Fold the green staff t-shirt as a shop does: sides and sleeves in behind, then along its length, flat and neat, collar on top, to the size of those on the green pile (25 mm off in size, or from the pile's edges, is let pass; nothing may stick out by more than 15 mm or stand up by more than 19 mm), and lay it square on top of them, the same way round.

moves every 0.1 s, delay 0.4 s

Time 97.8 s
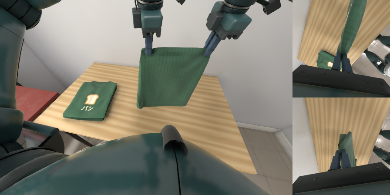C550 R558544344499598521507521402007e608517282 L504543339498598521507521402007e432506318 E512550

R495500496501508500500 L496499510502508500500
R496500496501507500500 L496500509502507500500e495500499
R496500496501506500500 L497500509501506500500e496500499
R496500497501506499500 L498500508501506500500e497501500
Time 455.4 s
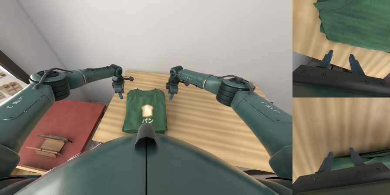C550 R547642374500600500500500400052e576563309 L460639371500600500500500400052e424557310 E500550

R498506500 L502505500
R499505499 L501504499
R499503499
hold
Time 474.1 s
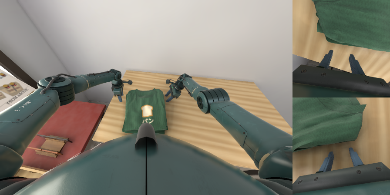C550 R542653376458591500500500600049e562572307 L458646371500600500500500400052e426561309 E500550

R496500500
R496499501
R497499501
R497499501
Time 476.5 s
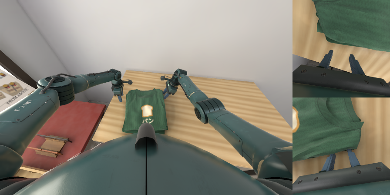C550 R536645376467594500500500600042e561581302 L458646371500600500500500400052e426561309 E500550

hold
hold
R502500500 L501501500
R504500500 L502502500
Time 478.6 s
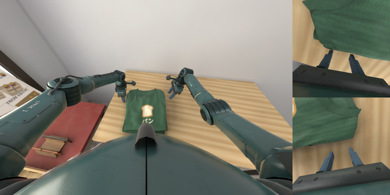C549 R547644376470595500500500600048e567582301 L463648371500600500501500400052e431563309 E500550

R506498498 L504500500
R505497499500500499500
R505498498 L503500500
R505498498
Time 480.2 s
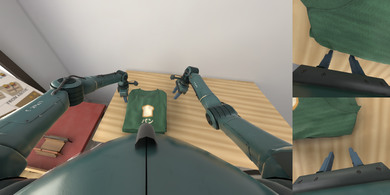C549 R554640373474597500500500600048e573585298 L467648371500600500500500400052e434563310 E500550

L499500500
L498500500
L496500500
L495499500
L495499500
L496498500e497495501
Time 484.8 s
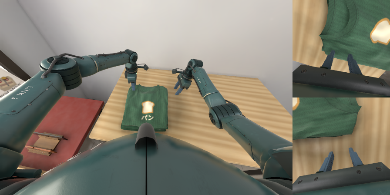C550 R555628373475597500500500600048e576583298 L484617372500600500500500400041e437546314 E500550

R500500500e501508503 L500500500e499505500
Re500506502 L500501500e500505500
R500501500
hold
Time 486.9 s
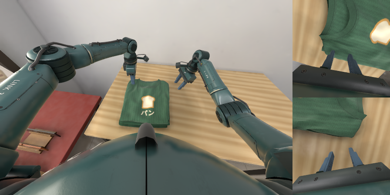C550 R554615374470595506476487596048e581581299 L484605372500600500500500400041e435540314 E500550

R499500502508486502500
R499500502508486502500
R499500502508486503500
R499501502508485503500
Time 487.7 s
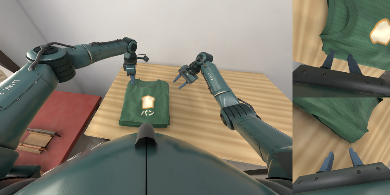C550 R554615376460591512442465573048e585581296 L484605372500600500500500400041e435540314 E500550

R499500502509484503500
R499501501509484503500
R498500502509484503500
R499501501508484502500
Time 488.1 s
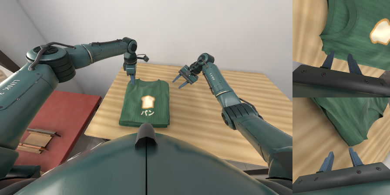C550 R553615377453588512428454552048e586581296 L484605372500600500500500400041e435540314 E500550

R498501501508486502500
R498501502505492504500
R498501502502497505500
R498501502501500505500
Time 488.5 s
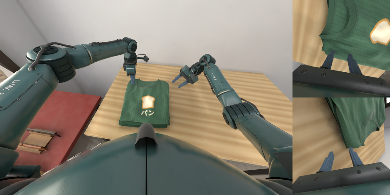C550 R552615377446584511420445526048e587580297 L484605372500600500500500400041e435540314 E500550

R497502502501500505500
R497503503501500505500
R496503503501500505500
R496503502501500505500
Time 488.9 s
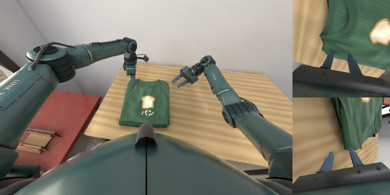C550 R552616378440580510422439513048e586579297 L484605372500600500500500400041e435540314 E500550

R496504502500500504500
R496504502500501504500
R496503502501500504500
R497503502501500503500
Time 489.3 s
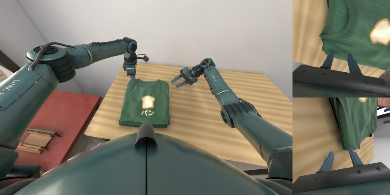C550 R550617379434574511427433512048e585580298 L484605372500600500500500400041e435540314 E500550

R497503502501500503500
R497503502501500503500
R497503501500500503500
R498502501500500503500
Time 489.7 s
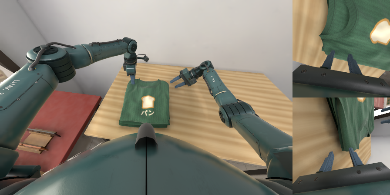C550 R548619380430570512431429512048e584580298 L484605372500600500500500400041e435540314 E500550

R498502502
R498502502501500502500
R498502501
hold
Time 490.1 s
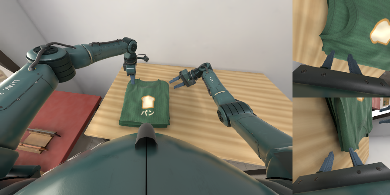C550 R547620380427567512434426512048e583580298 L484605372500600500500500400041e435540314 E500550

hold
hold
R500500500500500500505
R499500500500500500509
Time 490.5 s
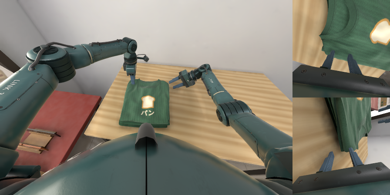C550 R546621381425565513436424511048e582580299 L484605372500600500500500400041e435540314 E500550

R498500500
R497499500500500500505
R497499500
R497499500500500500505
R497499500
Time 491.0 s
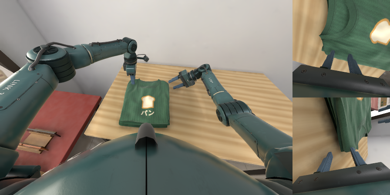C550 R546621381425565513436424511057e581580299 L484605372500600500500500400041e435540314 E500550

R496499501500500500505
R495500501
R495499501500500500504
R496499500
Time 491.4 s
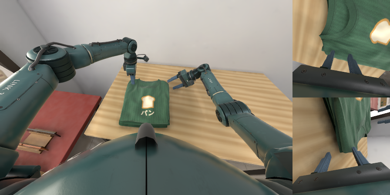C550 R545620381425565513436424511067e581580299 L484605372500600500500500400041e435540314 E500550

R495499500500500500503e495503500
R495500500
R495500500
R495500500
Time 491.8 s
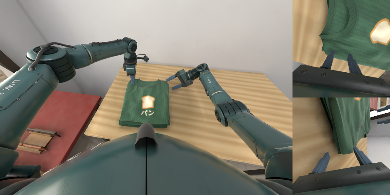C550 R543620381425565513436424511076e580580299 L484605372500600500500500400041e435540314 E500550

R494501500
R493501500
R492501501
R491501501
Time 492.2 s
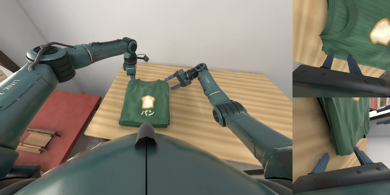C550 R540620381425565513436424511079e579581299 L484605372500600500500500400041e435539314 E500550

R490501501
R490501501
R491500501
R494500501
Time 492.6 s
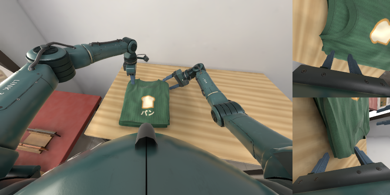C550 R538620382425565513436424511079e577582299 L484605372500600500500500400041e435540314 E500550

R497500501
R498499500
R500497500500500500495
R501496500
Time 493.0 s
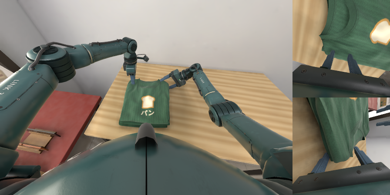C550 R533620382425565513436424511079e575582300 L484605372500600500500500400041e435540314 E500550

R501495500500500501493
R501495500
R502496500500500500496
R502496500
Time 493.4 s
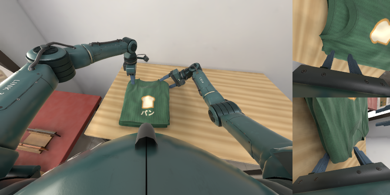C550 R533620382425565513436424511074e575582300 L484605372500600500500500400041e435540314 E500550

R501497499500500500495
R501498499
R501498499500500500495
R501498500
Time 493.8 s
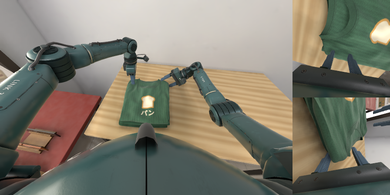C550 R533618382425565513436424511065e576582300 L484605372500600500500500400041e435540314 E500550

R502499500500500500495
hold
R501500500500500500496
R501500499
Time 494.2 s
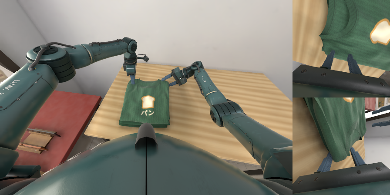C550 R534617382425565513436424511055e576582299 L484605372500600500500500400041e435540314 E500550

R502499499500500500496
hold
R501500500
hold
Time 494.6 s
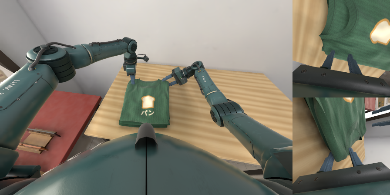C550 R534616382425565513436424511046e577582299 L484605372500600500500500400041e435540314 E500550

R501500500
R501500500
R501500500500500500497
hold
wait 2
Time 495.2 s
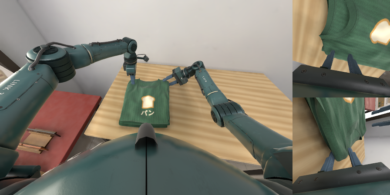C550 R535616382425565513436424511042e577582299 L484605372500600500500500400041e435540314 E500550

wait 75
L500502500
R500500500500500500495 L500503500
R500501500 L500504500
R500501500500500500495 L500505500
R501501500 L500506500
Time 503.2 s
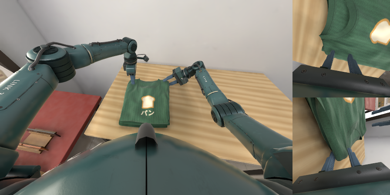C550 R535616382425565513436424511039e577582299 L484605372500600500500500400041e435540314 E500550

R501501499500500500494 L500506500
L500507500
R501501500500500500495 L500507500
R501501500 L500507500
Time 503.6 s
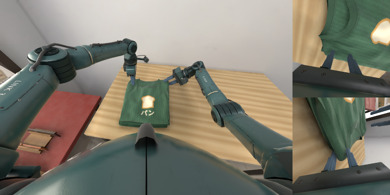C550 R535616382425565513436424511029e577582299 L484606372500600500500500400041e435540314 E500550

R501501500500500500495 L500508500
L500508500
R501501500500500500496 L500508500
L500508500
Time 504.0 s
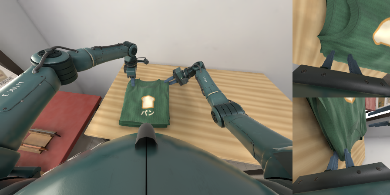C550 R536617381425565513436424511019e578582299 L484609372500600500500500400041e436542314 E500550

R500501499500500500497 L500507500
L500507500
L500506500
R501500500 L500506500
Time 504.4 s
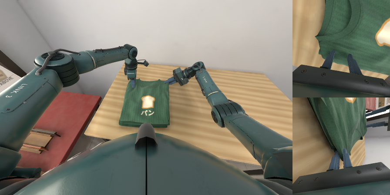C550 R536617381425565513436424511011e578582299 L484613372500600500500500400041e436544314 E500550

L500505500
L500504500
L500503500
hold
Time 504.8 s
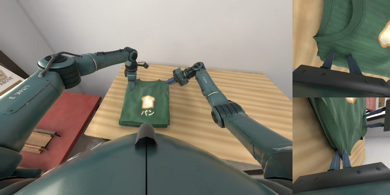C550 R536617381425564513436424511009e578582299 L484616372500600500500500400041e437546314 E500550

hold
hold
hold
hold
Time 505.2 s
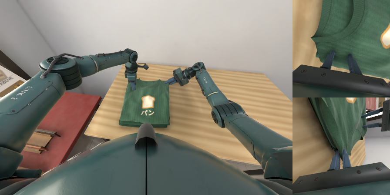C550 R536617381425564513436424511009e578582299 L484617372500600500500500400041e437547314 E500550

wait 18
R499500500 L499500500
R498500500 L498500500
R498500500 L498500500
R497500500 L498500500
R497500500 L497500500
R496500500 L496500500
R496500500 L496500500
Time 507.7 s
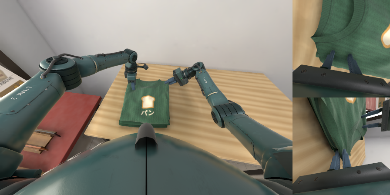C549 R536617381425564513436424511009e578582299 L483618372500600500500500400041e437547314 E500550

R496500500 L496500500
R496499500 L495500500
R495499500 L495501501
R495500500 L496501501
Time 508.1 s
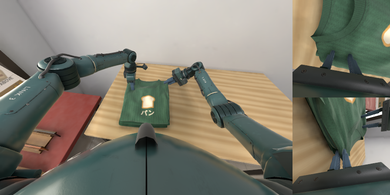C549 R534617381425565513436424511008e577582299 L482618372500600500500500400041e436547314 E500550

R496500500 L496500500
R496500500 L496500499
R496500500 L496500500e499496501
R497500500 L496500500
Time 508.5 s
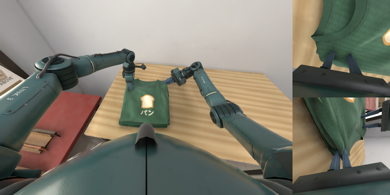C549 R532617381425565513436424511008e577583299 L480618372501600500500500400041e434547313 E500550

R497500501 L497500500
L498501500
R498499500 L498501500
R499500500
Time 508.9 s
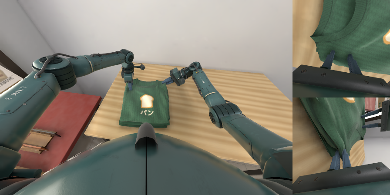C550 R531617381425565513436424511008e576583299 L478618372500600500500500400041e433547313 E500550

hold
L500500500
hold
hold
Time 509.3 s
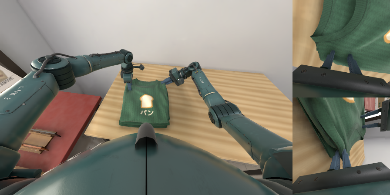C550 R530617381425565513436424511008e575583299 L478618372500600500500500400041e432546313 E500550

L500497500
L500493500
L500491500
L501490500
L501489500
L501489500
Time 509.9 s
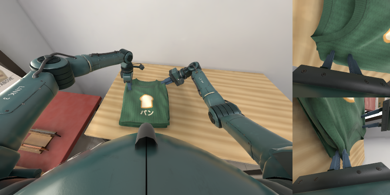C550 R530617381425565513436424511008e575583299 L478617372500600500500500400041e432546313 E500550

L501490500
L502491500
L506493501500500497500
L511494501500500494497
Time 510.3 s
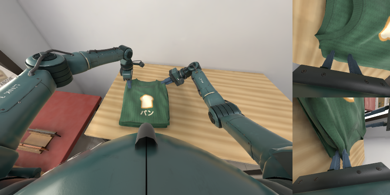C550 R530617381425565513436424511008e575583299 L478613372500600500500500400041e431544313 E500550

L518495502500500493500
L526496503500500492500
L535497504500500491500
L538498505500500491497
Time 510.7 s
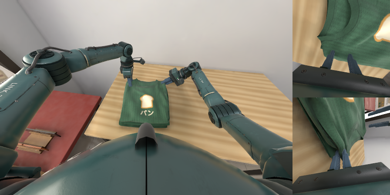C549 R530617381425565513436424511008e575583299 L480609372503600500500500400041e431542313 E500550

L539498505501500491500e523503501
L538498504501500490497e523502502
L536499503500500491500
L535501502500500492496
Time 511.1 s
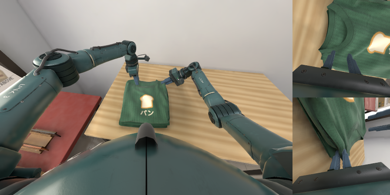C550 R530617381425565513436424511008e575583299 L492607373516599500500500400035e436544314 E500550

L533503502501500493500
L532502502501499493497
L527503502500500494500
L521504502500500494500
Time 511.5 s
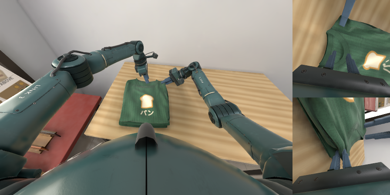C549 R530617381425565513436424511008e575583299 L507606375528596500500500400032e447545314 E500550

L514505501500500495500
L507506500
L504506500501500499500
L502506501
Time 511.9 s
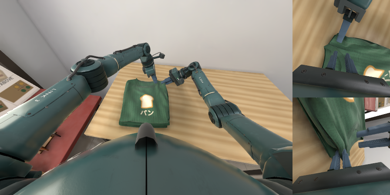C549 R530617381425565513436424511008e575583299 L522607375539592500500500400025e458548313 E500550

L501507500
L502507499
L501507500
L500507500
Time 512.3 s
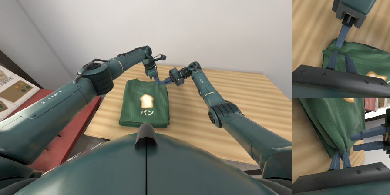C549 R530617381425565513436424511008e575583299 L525610375542591500500500400025e463550311 E500550

L500507500
L501506500
L501505500
L499504500
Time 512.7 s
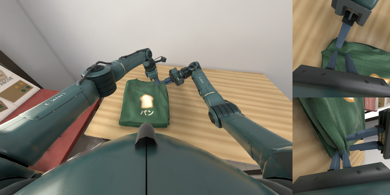C549 R530617381425565513436424511008e575583299 L526613375542591500500500400025e465552311 E500550

L500502500500500500497
L500501500500500500496
hold
L499500500500500500503
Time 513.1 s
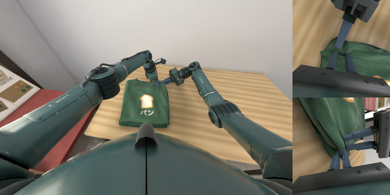C549 R530617381425565513436424511008e575583299 L526615375542591500500500400025e468553309 E500550

hold
hold
hold
hold
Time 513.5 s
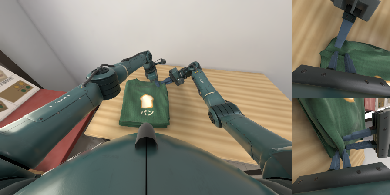C549 R530617381425565513436424511008e575583299 L526616375542591500500500400021e468553309 E500550

L501501500
Le514499495
L502502499
L501503498
L500502500
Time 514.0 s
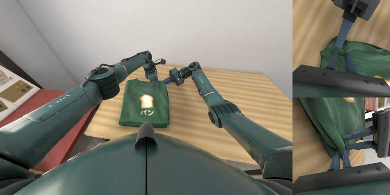C550 R530617381425565513436424511008e575583299 L526616375542591500500501400024e468553309 E500550

hold
hold
hold
hold
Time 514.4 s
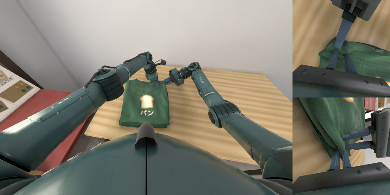C550 R530618381425565513436424511008e575583299 L527617375543590501500501400024e471554308 E500550

hold
L500501500
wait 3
R500500500500500500505 Le507498498
hold
R500499500
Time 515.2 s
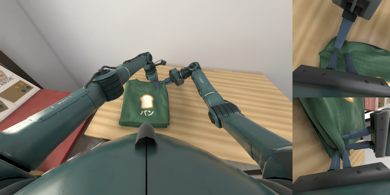C549 R530618381425565513436424511008e575583299 L527617375543590501500501400024e471554308 E500550

R499499500500500500497
hold
hold
hold
